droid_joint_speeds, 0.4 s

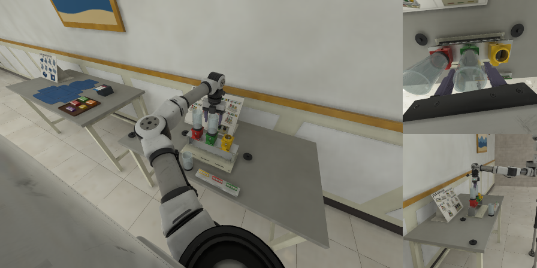R joints -62 96 86 75 85 96 159, 795 252 261, 0 0 -100, 14 -99 0, 66. Torso joints 675. Base. Head 27 44. Camera 243 38 721, 64 33 -69, 46 -89 0

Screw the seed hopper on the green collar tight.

[0.00, 0.00, 0.00, 0.00, -0.01, 0.00, -1.61, 0.40, 0.000, 0.000, 0.000, 0.000, 0.00, 0.00]
